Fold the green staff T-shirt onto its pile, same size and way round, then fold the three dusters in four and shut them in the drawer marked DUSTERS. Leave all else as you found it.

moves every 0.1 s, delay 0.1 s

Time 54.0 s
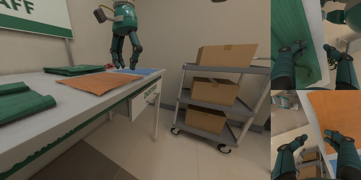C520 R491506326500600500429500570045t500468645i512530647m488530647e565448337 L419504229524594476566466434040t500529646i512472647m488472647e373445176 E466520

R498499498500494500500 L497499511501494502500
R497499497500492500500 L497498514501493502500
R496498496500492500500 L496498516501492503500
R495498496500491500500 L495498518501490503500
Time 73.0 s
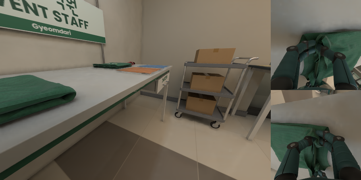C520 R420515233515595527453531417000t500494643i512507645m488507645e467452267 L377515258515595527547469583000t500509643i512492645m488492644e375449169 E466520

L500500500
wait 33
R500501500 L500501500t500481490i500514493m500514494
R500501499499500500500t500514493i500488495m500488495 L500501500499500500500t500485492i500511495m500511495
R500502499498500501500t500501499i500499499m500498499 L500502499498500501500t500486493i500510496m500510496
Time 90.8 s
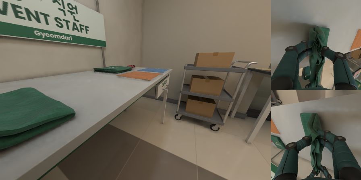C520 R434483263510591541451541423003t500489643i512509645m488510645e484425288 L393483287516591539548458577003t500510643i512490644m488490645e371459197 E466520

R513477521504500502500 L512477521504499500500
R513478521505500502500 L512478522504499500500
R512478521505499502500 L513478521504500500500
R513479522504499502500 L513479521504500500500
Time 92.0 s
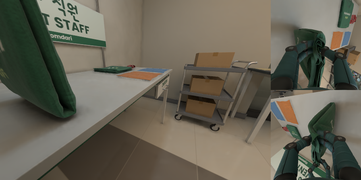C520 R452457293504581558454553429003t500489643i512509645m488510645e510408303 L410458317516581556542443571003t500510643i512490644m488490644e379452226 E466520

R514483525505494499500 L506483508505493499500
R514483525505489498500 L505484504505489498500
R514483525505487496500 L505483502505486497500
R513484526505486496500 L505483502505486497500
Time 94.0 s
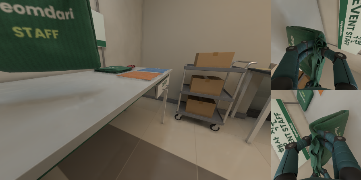C520 R460437329462567564530574440002t500489643i512509645m488509645e548415323 L418437307463567565469426560002t500510643i512491644m488490645e387431228 E466520

R497500506501494498500 L503500495501494499500e504491499
R498499505501495499500t500520489 L503500496501495499500e505490499
R498499503501496499500 L503499496500495499500e504491499
R499500502501497499500 L502500497500496499500e503493498
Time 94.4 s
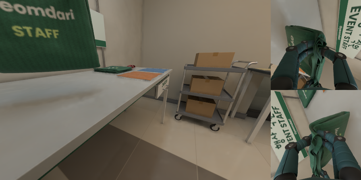C520 R459437331459567562537574444002t500490643i512509645m488509645e550416324 L419438305459567562463426556002t500510643i512491644m488490645e389427227 E466520

R499500501
R500500501500499500500
hold
hold
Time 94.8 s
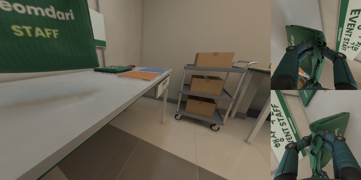C520 R459437332458567561538574445002t500490643i512509645m488509645e550416324 L419437305458567561462426555002t500510643i512491644m488490645e389426227 E466520

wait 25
E508497
E532489
E565479
E594469
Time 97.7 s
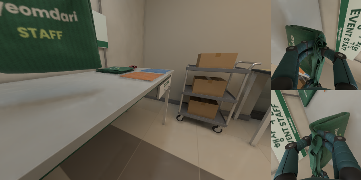C520 R461437332459567562537574444002t500490643i512509645m488509645e552417323 L420438306459567562463426556002t500510643i512491644m488490645e389426229 E470519

E607464
E601466
E574475
hold
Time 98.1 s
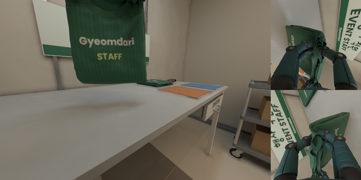C512 R499442339485567573514574434002t500490643i512509645m488509645e580421297 L452442329485567572486426566002t500510643i512491644m488490645e394431269 E494510

hold
hold
hold
hold
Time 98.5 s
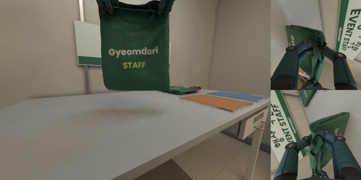C508 R527443333498567574501574433002t500490643i512509645m488509645e599422276 L479443332499567574499426567002t500510643i512491644m488490645e411432284 E500509

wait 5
B501498500
B501496501
B502495502
B503493502
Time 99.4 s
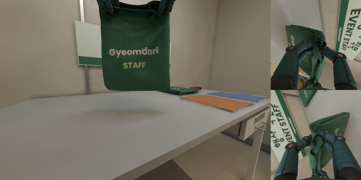C508 R528443333499567574501574433002t500490643i512509645m488509645e600422277 L480443333499567574499426567002t500510643i512491644m488490645e412432284 E500509

B504491503
R500500500 B504489503
B504488504
B505486504
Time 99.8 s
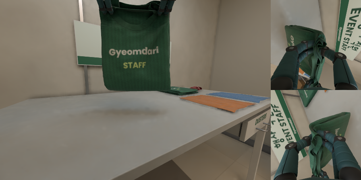C509 R524443338499567574501574433002t500490643i512509645m488509645e596422281 L476443337499567574499426567002t500510643i512491644m488490645e408431289 E500509

B506485505
B507483505
B507481506
B508480506
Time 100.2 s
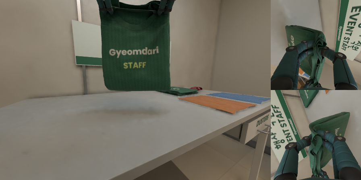C509 R525445337500567574500574433002t500490643i512509645m488509645e598424280 L478446337500567574500426567002t500510643i512491644m488490645e410434290 E500509

B508478507
B509477507
B510475508
B510474508
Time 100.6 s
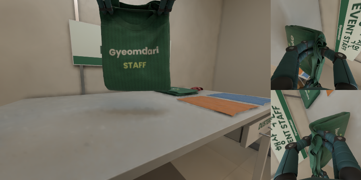C509 R528444339499567574501574433002t500490643i512509645m488509645e601423283 L480444339499567574499426567002t500509643i512491644m488490645e413433291 E500509

Rm500484492 B510472508
Rt500520489 B511471508
B512470509
B512469510
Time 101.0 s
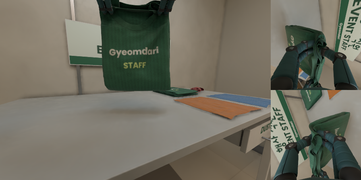C508 R531440341499567574501574433002t500490643i512509645m488509645e604420285 L483441340499567574499426567002t500509643i512491644m488490645e416430293 E500509

L500500500 B513468510
B513467510
B513465511
B514464511
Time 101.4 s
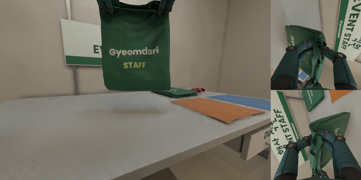C508 R526440341498567574502574433002t500490643i512509645m488509645e600419286 L478440340498567574498426567002t500509643i512491644m488490645e412429291 E500509

B514464511
B514463511
B515462512
B515462512
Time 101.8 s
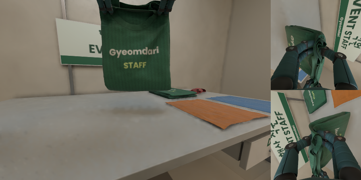C508 R528442340498567574502574433002t500490643i512509645m488509645e602421285 L480442339498567574498426567002t500509643i512491644m488490645e414431290 E500509

B515461512
B515460512
B516460512
B516460512
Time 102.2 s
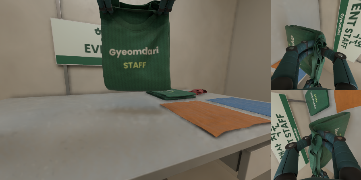C509 R526441343499567574501574433002t500490643i512509645m488509645e600420288 L478441342499567574499426567002t500509643i512491644m488490645e412430294 E500509

B516460512
B516459513
B516459513
B516459513
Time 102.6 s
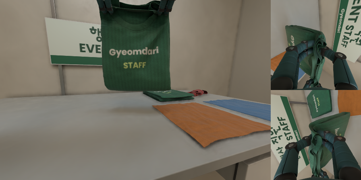C508 R526442339498567574502574433002t500490643i512509645m488509645e601421284 L478442338498567574498426567002t500509643i512491644m488490645e412431289 E500509

B516459512
B516459512
B516459513
B516459513
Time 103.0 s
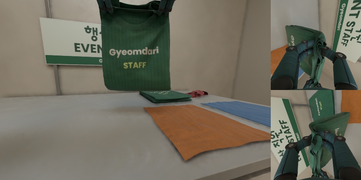C508 R526439342499567574501574433002t500490643i512509645m488509645e600418287 L478439342499567574499426567002t500509643i512491644m488490645e412428294 E500509

B515460512
B515460512
B515461512
B515461512
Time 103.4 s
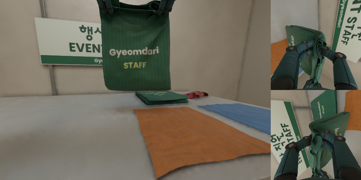C508 R525443340498567574502574433002t500490643i512509645m488509645e599423285 L477444339498567574499426567002t500509643i512491644m488490645e411432291 E500509

B515462512
B515463511
B515464511
B514464511
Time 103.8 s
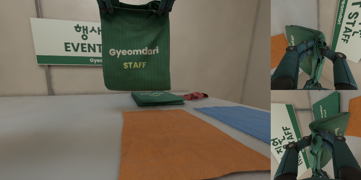C508 R526444340498567574502574433002t500490643i512509645m488509645e601423285 L478444338498567574498426567002t500509643i512491644m488490645e413433290 E500509

B513465511
B513466510
B513467510
B512468510
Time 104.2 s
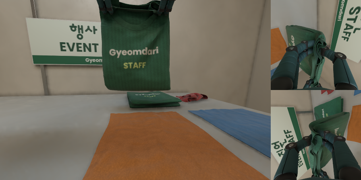C509 R527443339499567574501574433002t500490643i512509645m488509645e601422283 L480443339499567574499426567002t500509643i512491644m488490645e413432291 E500509

B512470510
B511471509
B511472508
B510473508
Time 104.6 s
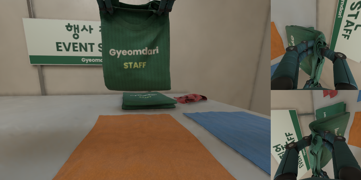C509 R525446337499567574501574433002t500490643i512509645m488509645e599425281 L477447337499567574499426567002t500509643i512491644m488490645e411435289 E500509

B510475508
B509476507
B509477507
B508479507
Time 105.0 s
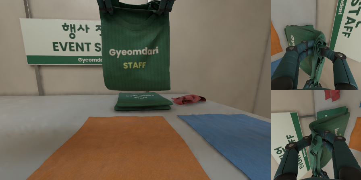C508 R524442338498567574502574433002t500490643i512509645m488509645e598422283 L477443336498567574498426567002t500509643i512491644m488490645e410431287 E500509

B507481506
B507482505
B506484505
B505486504
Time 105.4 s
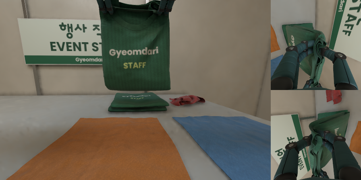C509 R525442337498567574502574433002t500490643i512509645m488509645e598421282 L477442336498567574498426567002t500509643i512491644m488490645e410431288 E500509

B505487504
B505488504
B504490503
B503493502
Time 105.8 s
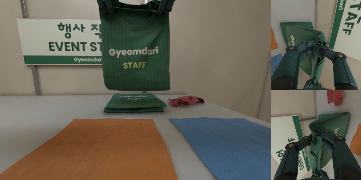C509 R527446338499567574501574433002t500490643i512509645m488509645e599425281 L479446338499567574499426567002t500509643i512491644m488490645e411435290 E500509

B502495502
B501496501
hold
hold
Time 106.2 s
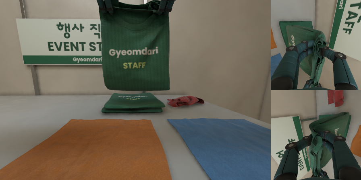C509 R524442332499567574501574433002t500490643i512509645m488509645e596422274 L477443332499567574499426567002t500509643i512491644m488490645e408431284 E500509

hold
hold
hold
hold
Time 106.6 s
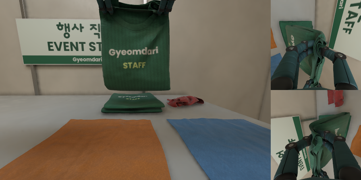C509 R524442332499567574501574433002t500490643i512509645m488509645e596422274 L476443332499567574499426567002t500509643i512491644m488490645e408431284 E500509

hold
hold
hold
hold
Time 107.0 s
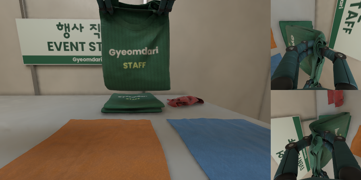C509 R524442332499567574501574433002t500490643i512509645m488509645e596422274 L476443332499567574499426567002t500509643i512491644m488490645e408431284 E500509

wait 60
R499502500 L499502500
R497505500 L497505499e495498496
R495508500 L495507499e492496493
R494509500 L494508499e491499494
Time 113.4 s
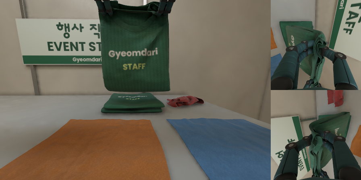C509 R523444332499567574501574433002t500490643i512509645m488509645e595422275 L475445331499567574499426567002t500509643i512491644m488490645e406431282 E500509

R494511500 L494511499e491502496
R494513500500499500500 L494513500500499500500
R494515500 L494514500
R495517501 L494516500
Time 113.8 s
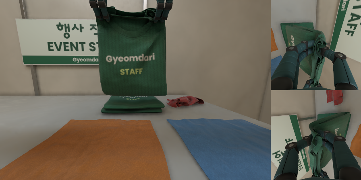C509 R520450332499567574501574433002t500490643i512509645m488509645e594424277 L472450331499567574499426567002t500509643i512491644m488490645e402433281 E500509

R497518504500499500500 L496517502500499500500
R499519506 L498519504
R501518511500499500500 L500518509500499500500
R500516516 L500516513500499500500
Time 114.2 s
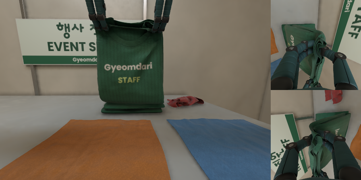C509 R519458335498567574502574433002t500490643i512509645m488509645e594427280 L471458333498567574498426567002t500509643i512491644m488490645e401437282 E500509

R500514518500499500500 L500514516
R500512519 L500512517
R500509520 L500510519
R500509521 L500509521
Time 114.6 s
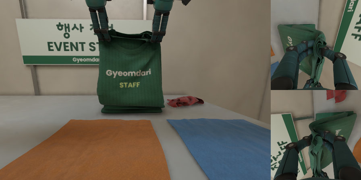C509 R519463343497567574502574433002t500490643i512509645m488509645e594431282 L471464341497567574498426567002t500509643i512491644m488490645e401440285 E500509

R500508522 L500508523
R500508523 L500507523
R500508523e495505505 L500508523
R500508522e494504505 L499508523
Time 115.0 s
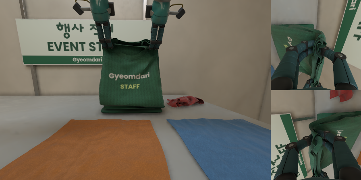C509 R519467353497567574502574433002t500490643i512509645m488509645e591434285 L471467351497567574498426567002t500509643i512491644m488490645e403444287 E500509

R500508522e494506506 L499508523
R500509522e494507506 L500508522
R500511521 L500510521
R501510520 L500510520
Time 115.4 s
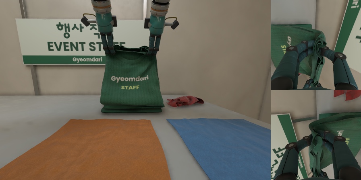C509 R519471362497567574502574433002t500490643i512509645m488509645e589437288 L471471360497567574498426567002t500509643i512491644m488490645e406447289 E500509

R500511520 L500511520
R500512520 L500513520
R500512520 L500512520
R500512519 L500511519
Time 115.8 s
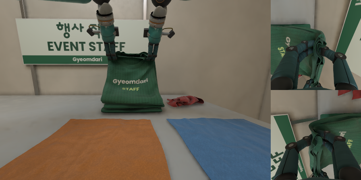C509 R519476371497567574502574433002t500490643i512509645m488509645e586440291 L471476369497567574498426567002t500509643i512491644m488490645e408450292 E500509

R500512517 L500512517
R500511515 L499510516
R500510514 L500509514
R500508512 L500509512
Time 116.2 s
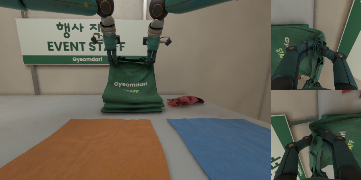C509 R519480378497567574502574433002t500490643i512509645m488509645e583444293 L471480376497567574498426567002t500509643i512491644m488490645e411453294 E500509

R500507510 L500508510
R500506508 L500506508
R500505506 L500504506
R500504505 L500503505
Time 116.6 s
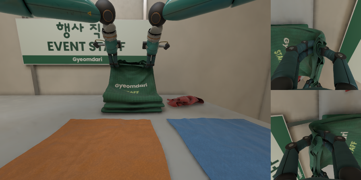C509 R519483382497567574502574433002t500490643i512509645m488509645e581446294 L471483380497567574498426567002t500509643i512491644m488490645e412455295 E500509

hold
hold
L499500500
hold
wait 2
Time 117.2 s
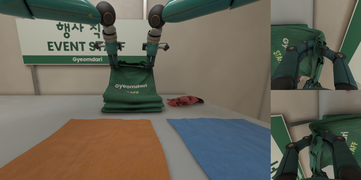C509 R519484383497567574502574433002t500490643i512509645m488509645e581447295 L471484381497567574498426567002t500509643i512491644m488490645e413455295 E500509

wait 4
R501498497 L500497497
R501495494 L500495493
R500491490 L500492489
R500489487 L500489487
R500486483e507489494 L500486483
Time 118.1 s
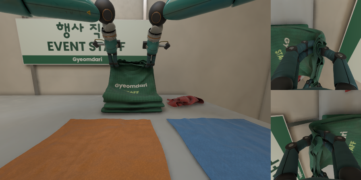C509 R519481379497567574502574433002t500490643i512509645m488509645e583445293 L471481377497567574498426567002t500509643i512491644m488490645e411453294 E500509

R500485480e508486492 L500485480500499500500
R500484477 L500484477
R500483475 L501483475
R500482474 L500482474
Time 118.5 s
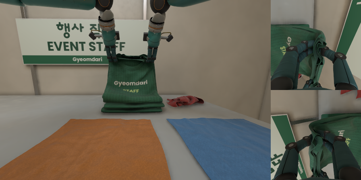C509 R519474369497567574502574433002t500490643i512509645m488509645e587439290 L471474367497567574498426567002t500509643i512491644m488490645e408449291 E500509

R500483474 L500483474e492487492
R500483474 L500483474e493486492
R500483474 L501483474
R500484474 L500484474
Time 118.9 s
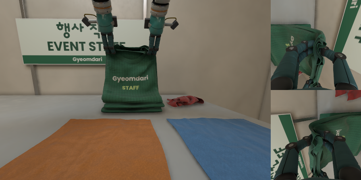C509 R519467359497567574502574433002t500490643i512509645m488509645e590434286 L471467357497567574498426567002t500509643i512491644m488490645e405444288 E500509

R500484473 L500484473
R500483472 L500483472
R500482472 L500482471
R500483472 L500484471
